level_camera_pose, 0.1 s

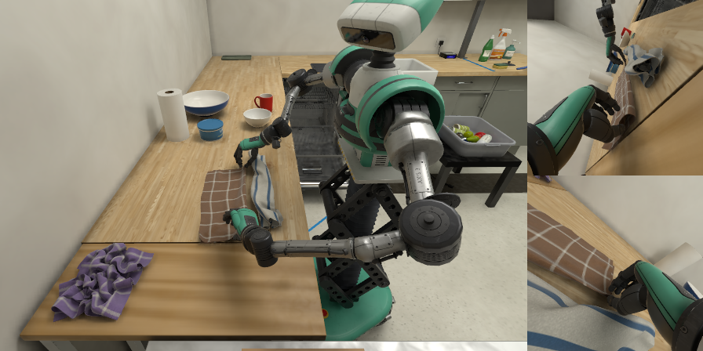R -88 617 967, -27 96 1, -96 -27 1, 8, tips 15 35 124, 21 57 126, 4 59 125, -13 61 123, -29 63 110. L -86 613 594, -50 78 37, -1 42 -91, 27, tips 15 -27 125, 21 -69 127, 4 -69 126, -14 -69 123, -30 -70 111. Base. Camera 1557, -1 57 82, 100 1 0
R478654492473596501404473501008t500500500i500500500m500500500r500500500l500500500 L479653399450578537499542409027t500500500i500500500m500500500r500500500l500500500 B500500500

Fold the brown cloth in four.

R478654492473596501404473501025t500492501i501510500m500507500r500504499l501504499 L479653398450578537499542409050t500513499i500490498m501490499r502492499l502489498
